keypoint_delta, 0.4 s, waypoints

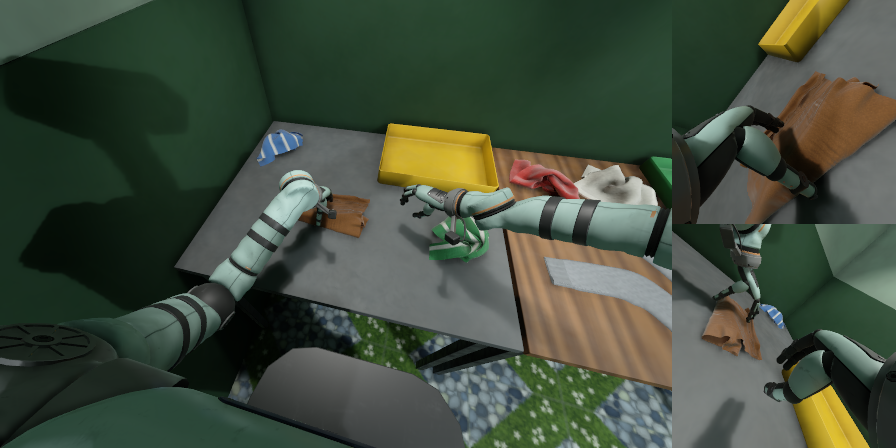R 181 499 405, -24 93 29, -60 -38 70, 31, tips 13 18 104, 18 61 105, 3 61 105. L -49 567 453, -1 100 -1, -31 -1 -95, 81, tips 12 10 103, 18 -89 104, 3 -90 105. Base. Head 14 49. Camera 1381, -2 81 58, 100 3 0

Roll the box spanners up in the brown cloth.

R500500500t500500500i500500500m500500500 L499520499501501503501499503t500500500i500500500m500500500 B500500500 E499500
